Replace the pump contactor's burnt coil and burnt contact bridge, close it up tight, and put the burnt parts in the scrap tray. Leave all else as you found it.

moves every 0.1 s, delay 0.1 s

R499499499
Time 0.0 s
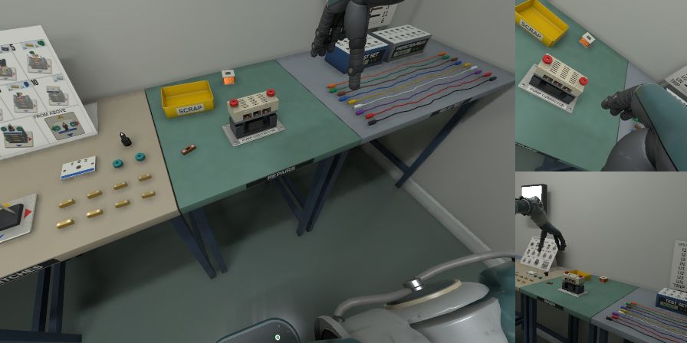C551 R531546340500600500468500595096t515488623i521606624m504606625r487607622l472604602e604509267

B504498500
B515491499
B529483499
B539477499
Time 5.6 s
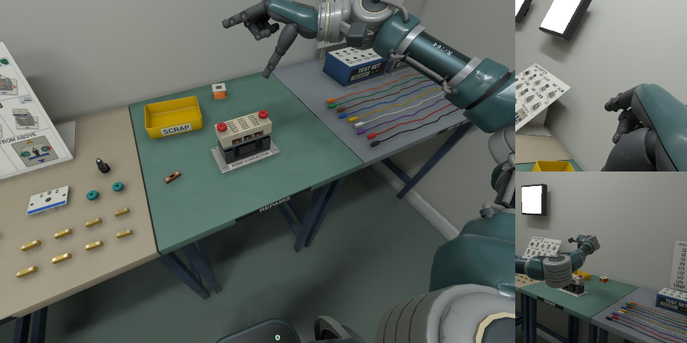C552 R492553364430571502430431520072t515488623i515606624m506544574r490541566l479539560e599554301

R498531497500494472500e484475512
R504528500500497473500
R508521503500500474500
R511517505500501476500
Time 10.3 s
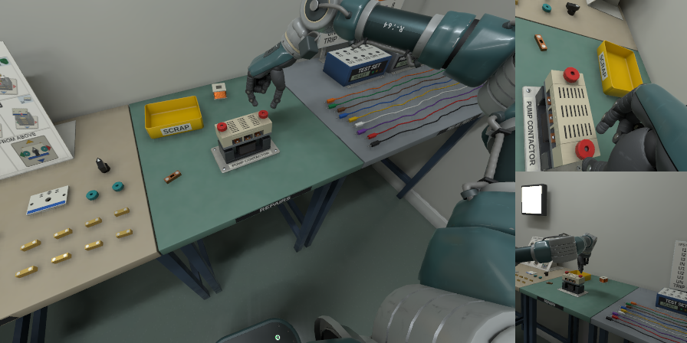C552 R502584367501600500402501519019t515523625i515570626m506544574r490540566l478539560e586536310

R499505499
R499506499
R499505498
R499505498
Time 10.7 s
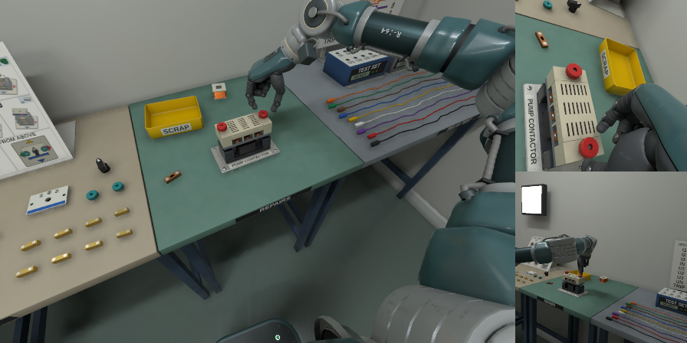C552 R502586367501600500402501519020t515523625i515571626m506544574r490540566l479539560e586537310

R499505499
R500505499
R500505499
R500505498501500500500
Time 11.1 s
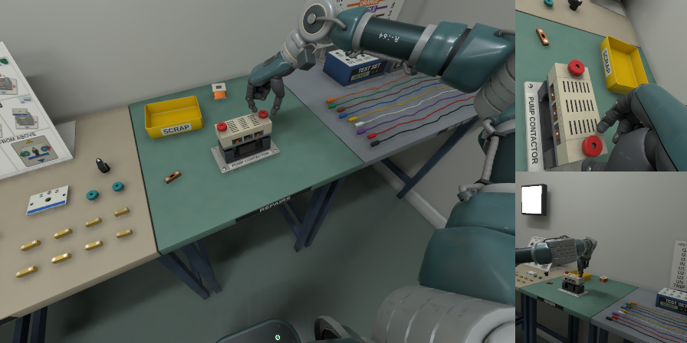C552 R502589368500600500402500519020t515523625i515571626m506544574r490540566l479539560e586538310

R499505498
R499505498
R499505499
R499505499
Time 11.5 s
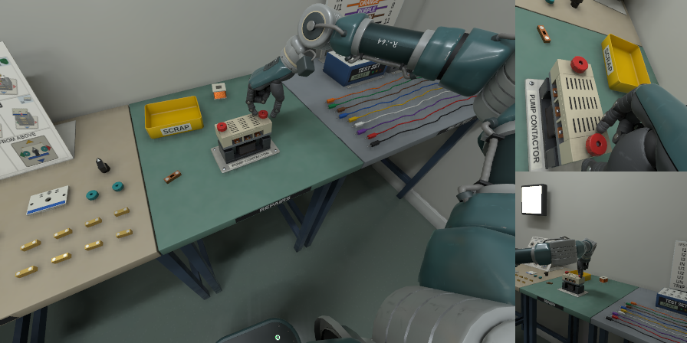C552 R502591367500600501402500519020t515523625i515571626m506544574r490540566l479539560e587539310

hold
R499499498
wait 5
Rt500503500i500498500
R499499500t500507500i500494500
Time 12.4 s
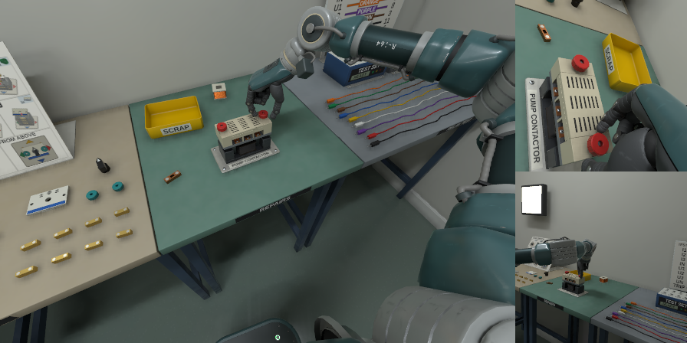C552 R502592367500600501402500519019t515523625i515571626m506544574r490540566l479539560e587539310

R498498501
R497498500t500506500i500494500
Rt500500499i500493500
R499499499t500502499i500497499
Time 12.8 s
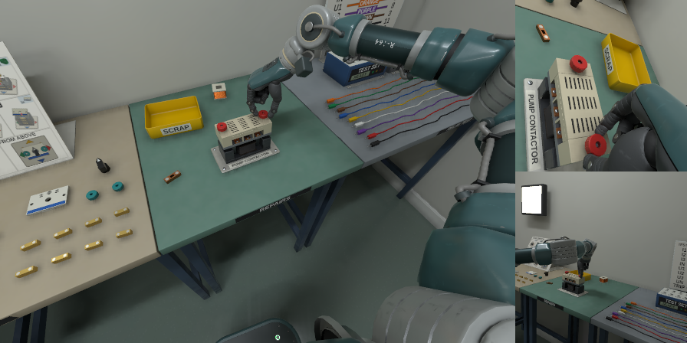C552 R501591368500600501402500519012t515527625i515564626m506543574r490540566l479539560e586539311

Rt501511497i501491497m500500499r500500499l500500499
Rt502519495i503485495m500500497r500500497l501500497
Rt501515496i502489496
Rm500500497r500500497l501501497
Rt501513497m500500497r500500497
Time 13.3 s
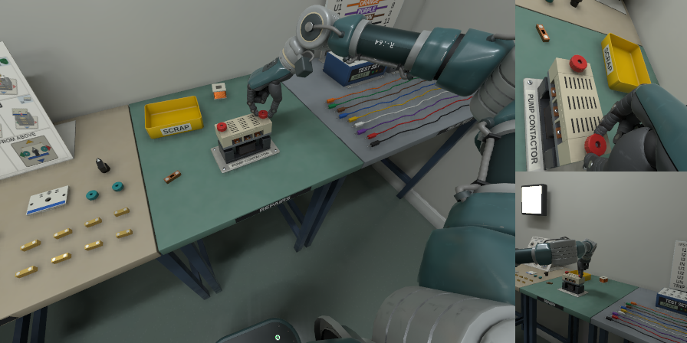C552 R501591368500600501402500519010t515529624i516564625m506544571r490540563l479539557e586539311

Rm500500497r500500497l500500498
Ri501488497m500500497r500500497l500500498
R499498499
Rt502514496i502487496m500500497r500501497l500501498
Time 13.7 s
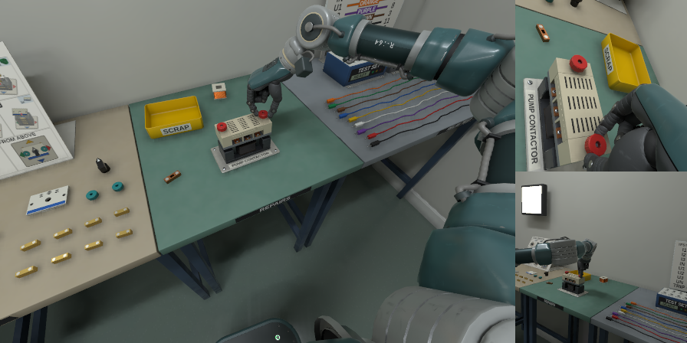C552 R501591368500600501402500519010t515529625i515564625m507544568r490540560l479540554e586539311

Rt502515496m500500497l500501498
Rm500500497l500501498
R499498499m500501498r499501499
hold
R499498499500494500500
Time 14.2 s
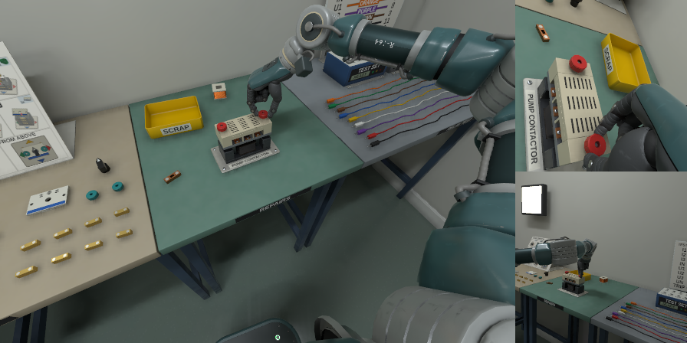C552 R501591368500600501402500519010t515529625i516563625m507544564r490541557l478541552e586539311

R499498499500483501500i501487496m500501499r500501499l500501499
R499498499500472501500
R499498498500464500500
R499498498500456500500t499516495i503485495r500501499
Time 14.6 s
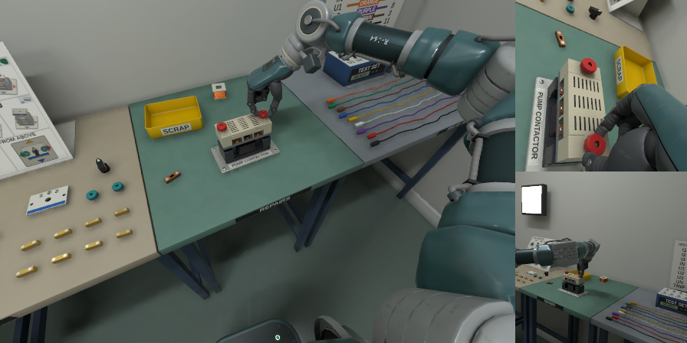C552 R501591368500600500400500497010t517529625i515564625m507545563r490542556l478542551e582541313

R499498498500447500500t498518494i503482494
R499498498500441500500t498520493i503480493
R499498498500440500500t499521493i504478492
R499497497500453500500
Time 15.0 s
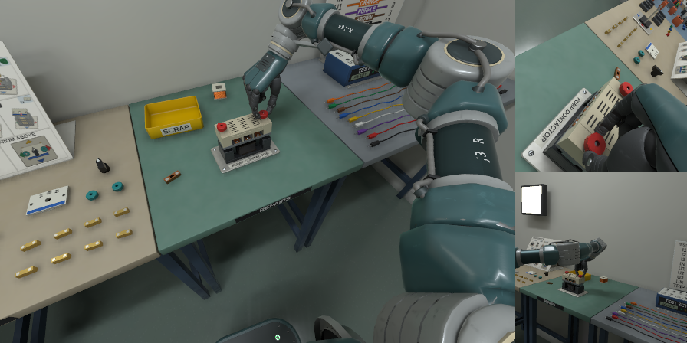C552 R501592368500600501428500431009t517530624i515564625m507546562r490543556l478542551e565544322

R499497497500476499500t498520493
R500497497500493499500
R500497498500499499500
hold
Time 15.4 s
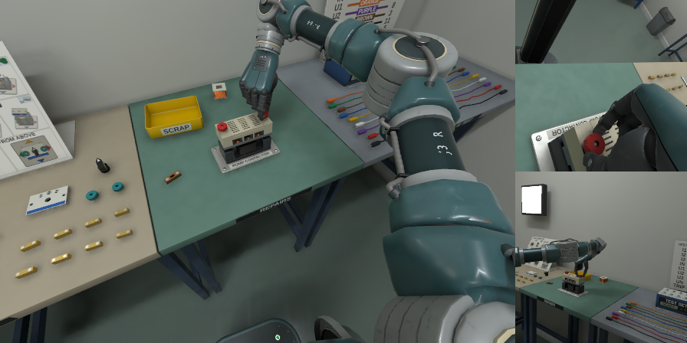C552 R501591368499600500463500407010t515530624i518563626m507546562r490543555l478542551e553544325

Rt502521493i501479492
Rt501511497i500489497
R499498498501503499500t499500500i501500500
R499498498501517499500t500499500i502501500
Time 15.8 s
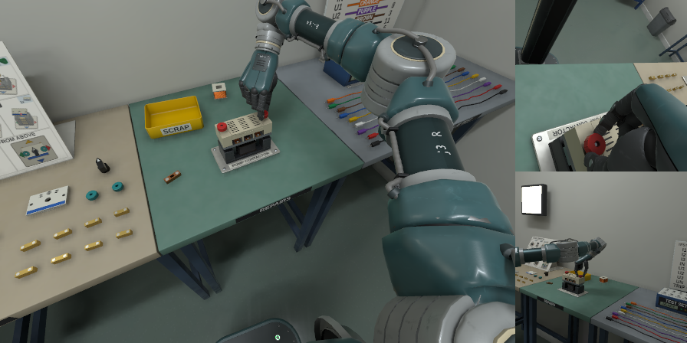C552 R501591368500600500463500407010t515530624i516564626m507546562r490543555l478542551e553544325

R499499498501539500500t500499500i501501500e537496490
R500500499500554500500t500499500i500502500
R501500498500560500500t501499500i500502500
R500500498500548501500t501494500i499506500m500499504r500499504l500498503
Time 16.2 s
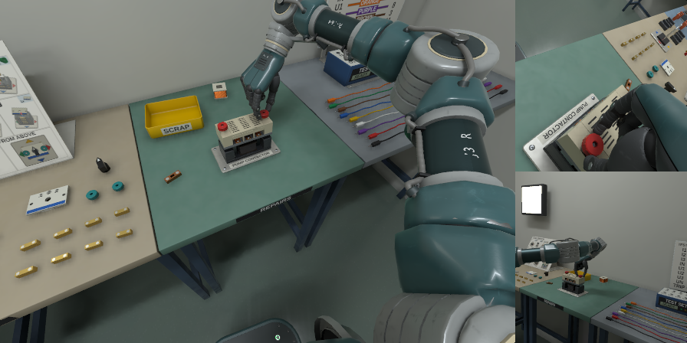C552 R501591368501600501418501443014t515527625i518566626m507546562r490543555l478542551e572542319

R499499498500525502500t500495500i498505500m500499506l500499503
Rm500500506r500498506l501498506
Ri498501500m500500506r500499504l501500504
Rm500499505r500500504l500500503
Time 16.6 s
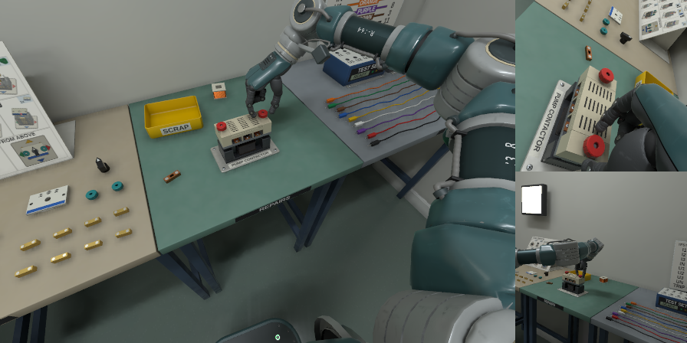C552 R501591368500600500404500473021t515522625i516571626m507545569r490541561l478540556e577542317

Rm500499504r500500502l500500502
Rr500500502
R501500498r500500502
Rr500500502l500500501
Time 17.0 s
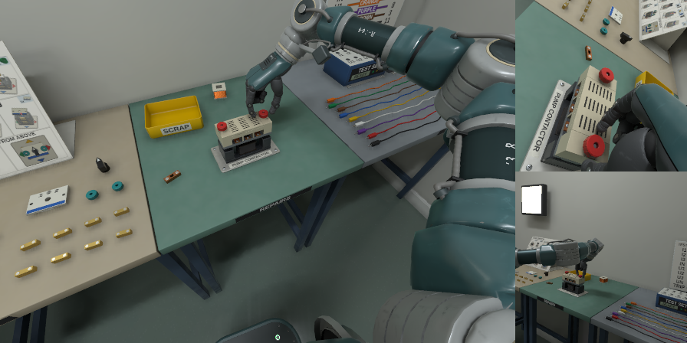C552 R501591368500600501404500473021t515522625i515572626m507544574r490541564l478540558e578542316

R500500498500500499500
Rl501499501
hold
R498500499
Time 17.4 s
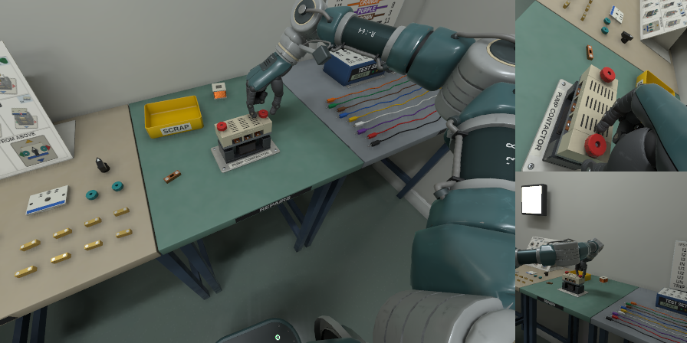C552 R501591368500600500404501473021t515522625i515572626m507544574r490541566l479539559e578542316

R489499504
R480499508
R477499504501499500500
R479500496t500502499
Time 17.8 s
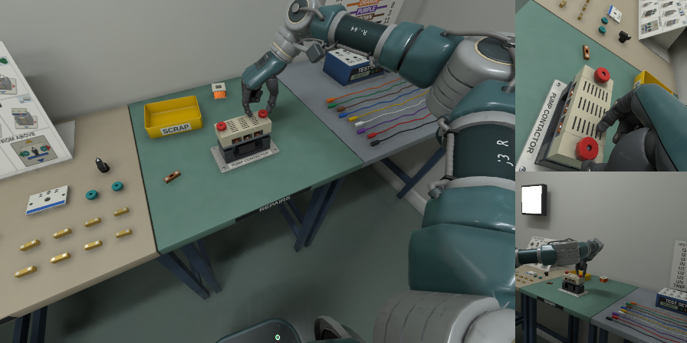C552 R496591370501600500404501473024t514519625i515572626m507544574r490541566l479539560e572542319

R485499486t501503499
R492499480t503505499
R503499479
R512500483t507502500
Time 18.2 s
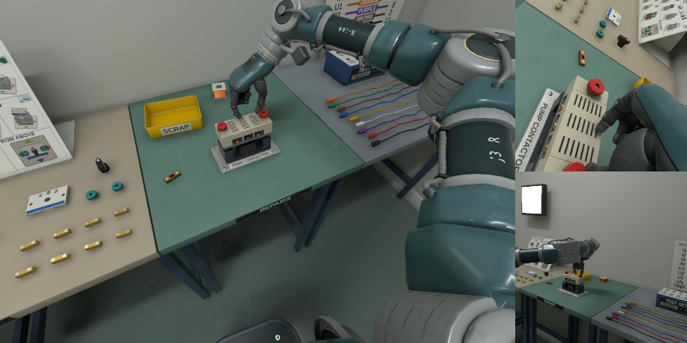C552 R491591366500600501404501471021t510522624i515572626m507544574r490541566l479539560e572541319

R518500491t506498501
R520501501t505496501
R516501511t502493502
R509501517t499491502
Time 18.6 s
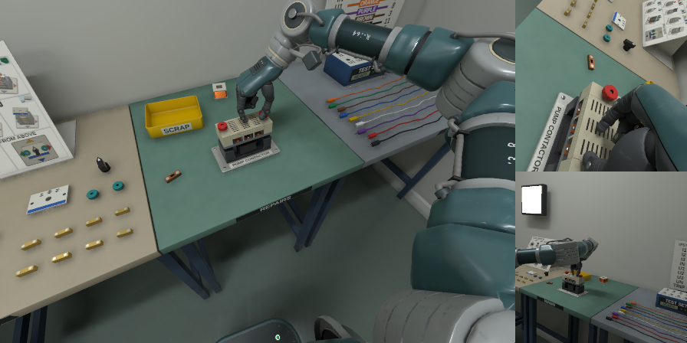C551 R497591363500600501404501472014t519529623i515572626m507544574r490541566l479539560e578541316

R498500518t495491502
R488500515t492494501
R482499506500500500500t492499500
R480499496t494503499
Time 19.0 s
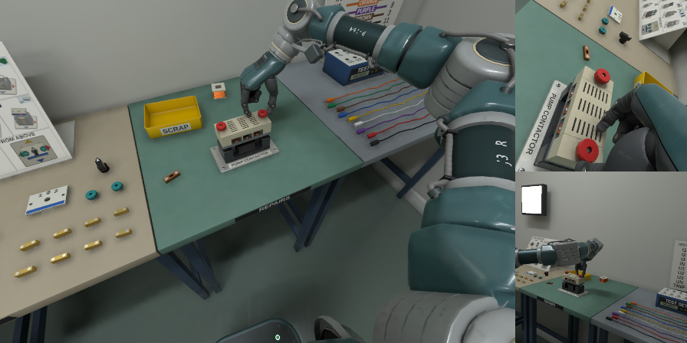C552 R497591370500600501404501472027t519516626i515572626m507544574r490541566l479539560e573542319

R486498487t497505499
R493498481t500505499
R503499480t503506499
R511499482t507504500
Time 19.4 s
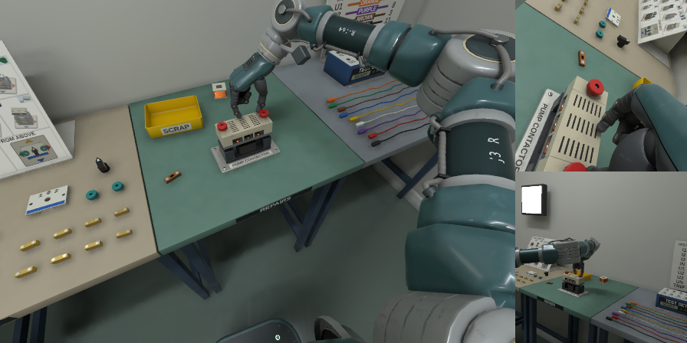C552 R491591365500600501404500472021t507521624i515572626m507544574r490541566l479539560e574541318

R518500490t509500501
R521501501t508496501
R517501511t505492502
R509501518t501489502
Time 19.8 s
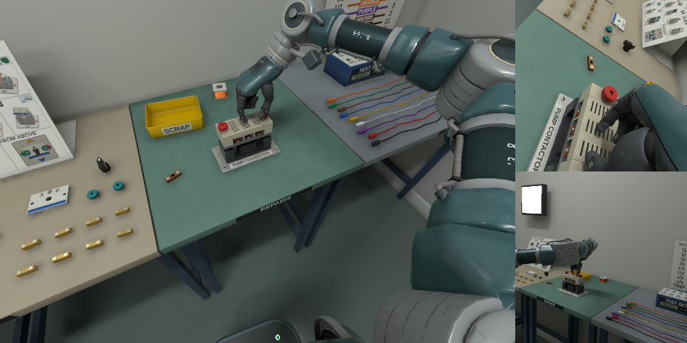C551 R497590363500600501404500472012t517531623i515572626m507544574r490541566l479539560e578542317

R498500519t497489502
R488499516t494492501e481496509
R482499506t493498500e484495507
R481499496t494502499e490499505
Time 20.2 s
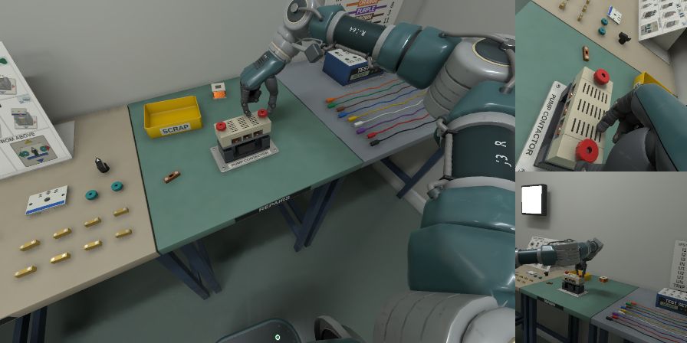C552 R497591370500600500404500472027t520516625i515572626m507544574r490541566l479539560e573542319

R486499487t496506499e500501500
R492499481t499509499e507498496
R502499479t503510500e514500493
R511499481t509508500e517502492
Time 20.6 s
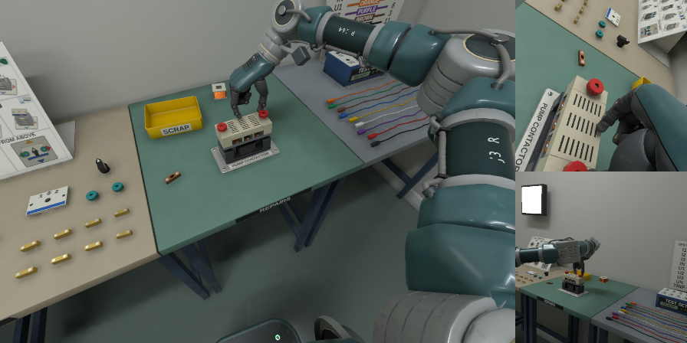C552 R491591365500600501404500472023t506519623i515572626m507544574r490541566l479539560e574541318

R518500490t511502501
R521501501t509497501
R517501511t505493501
R511501517t501490502
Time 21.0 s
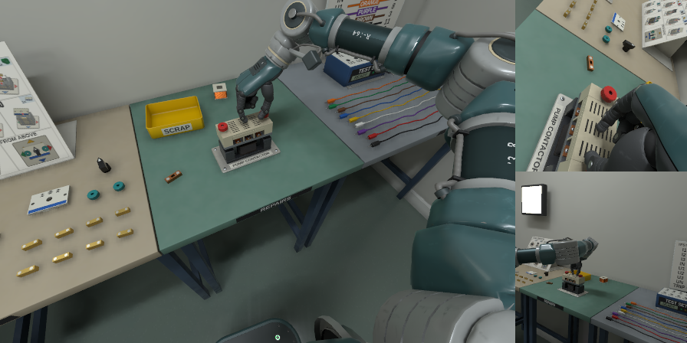C551 R498591364500600501404500472012t520530623i515572626m507544574r490541566l479539560e578542317

R507501514t497490502
R506501507t493493501
R505500501t494497500
Rt497501500
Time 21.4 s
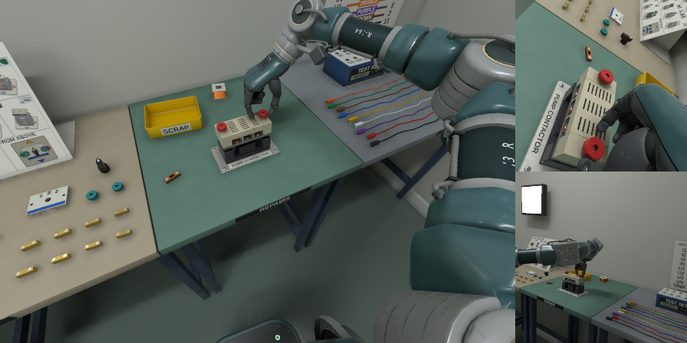C552 R501591368500600501404500472023t517520625i515572626m507544574r490541566l479539560e577542316

hold
Rt499502500
hold
hold
R499500499t500501500
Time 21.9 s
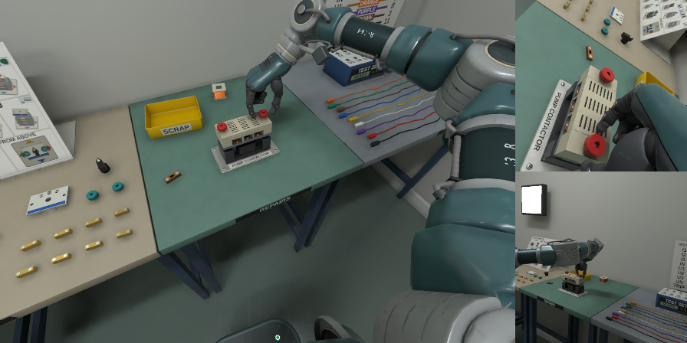C552 R501591368500600501404500472022t515521625i515572626m507544574r490541566l479539560e577542316

R498500499
hold
hold
hold
R490499503
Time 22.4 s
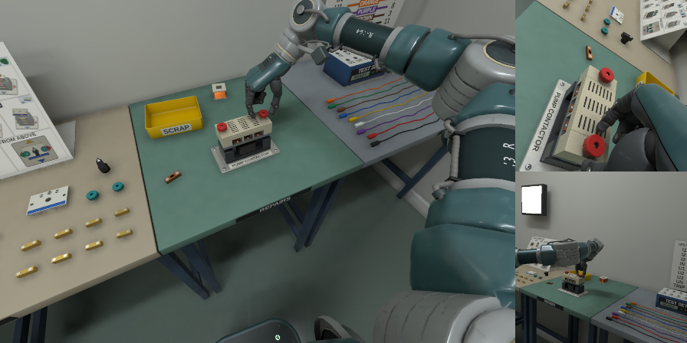C552 R501591368500600501404500472021t515522625i515572626m507544574r490541566l479539560e577542317

R481498507
R477498503
R479499495t500502499
R485499486t501504499
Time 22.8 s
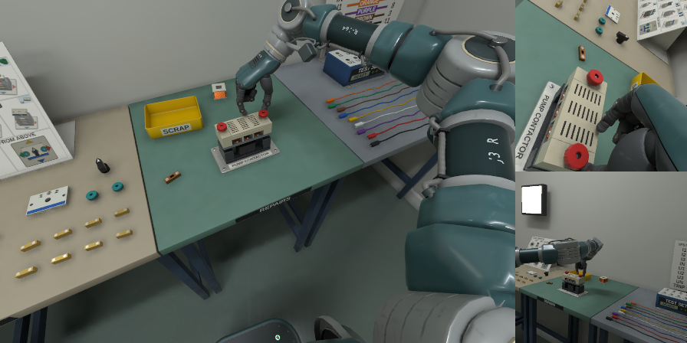C552 R494591370500600500404501472025t514518625i515572626m507544574r490541566l479539560e572542319

R492499481t503505499
R503499480t505505499
R512499482500500500500t506502500
R518500491t506499501
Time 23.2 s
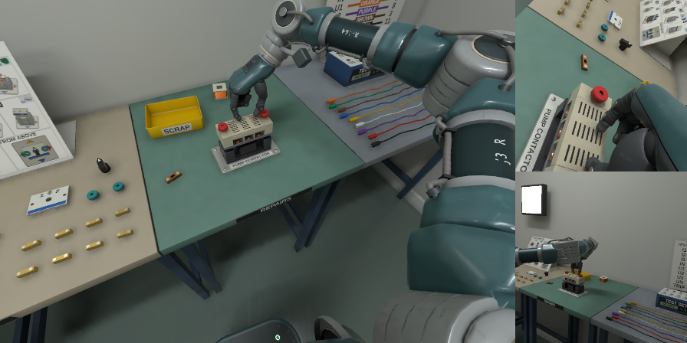C552 R493590363500600501404500471015t514527623i515572626m507544574r490541566l479539560e576541317

R520501501t504496501
R515500511t501494501
R507500517t497492502
R497500518t495492502
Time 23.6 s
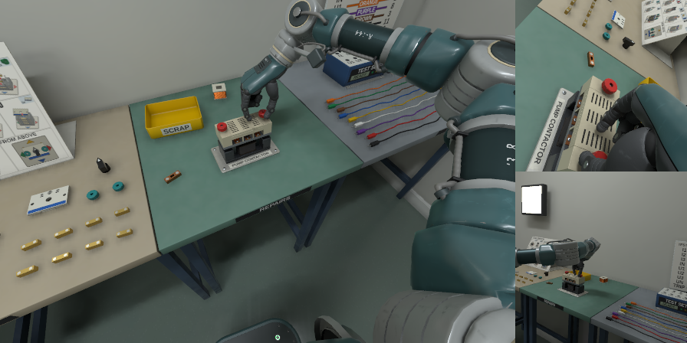C551 R499591367500600500404500472019t523523624i515572626m507544574r490541566l479539560e577542317

R488499515t492495501
R482499506t492500500
R480499496t493504499
R486499486t497504499
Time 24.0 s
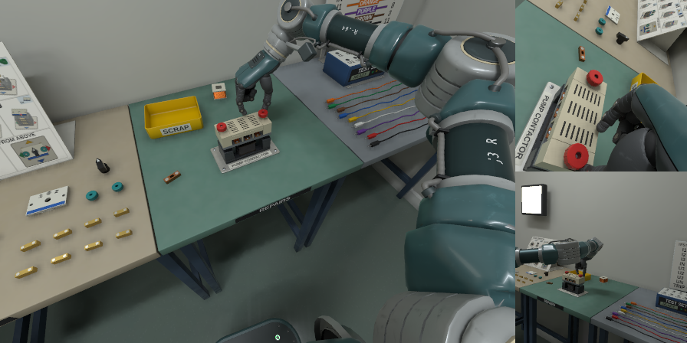C552 R494591370500600500404500472026t513517625i515572626m507544574r490541566l479539560e572542319

R493498481t500504499
R503499480t503504499e513496493
R512500483
R518500492t506498501
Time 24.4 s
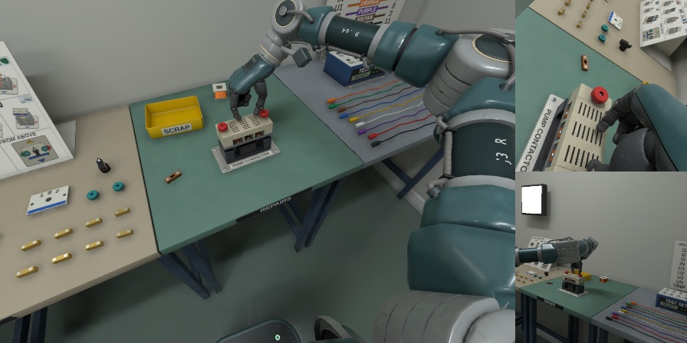C552 R493590363500600501404500471016t510527623i515572626m507544574r490541566l479539560e576540317

R520501501t506495502
R516501511t504491502
R511501517t500487502
R508501515t496488502
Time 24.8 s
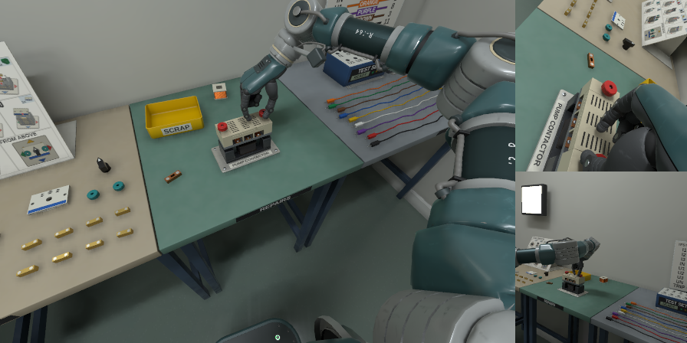C551 R499590365500600501404500472015t522527623i515572626m507544574r490541566l479539560e578541317

R507501508t493492501
R504500501t495499500
Rt498503500
hold
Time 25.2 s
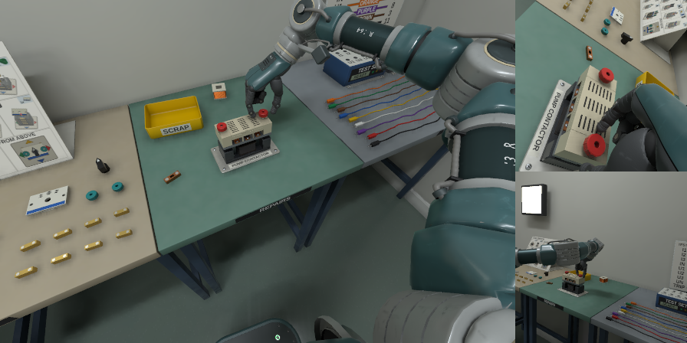C552 R501591368500600501404500472024t515519625i515572626m507544574r490541566l479539560e577542317

Rt500503500
Rt500504499i500495499
R500500499t500507499i500493499
hold
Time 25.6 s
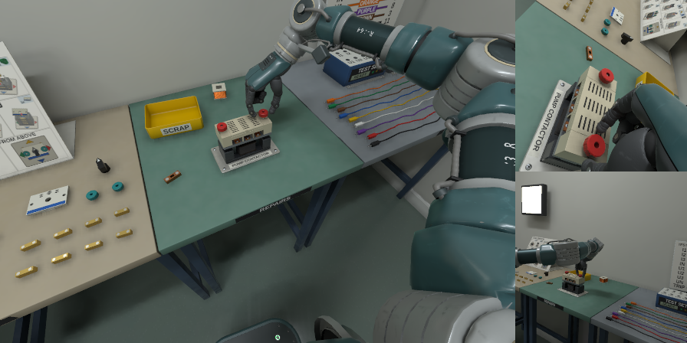C552 R501591368500600501404500472016t515524624i515568625m507544574r490541566l479539560e577542317

Rt500504500i500496500
Rt500503500i500497500
Rt500498500i500496500
Rt500501500i500499500
Rt501506499i501495499r500500499l500500499
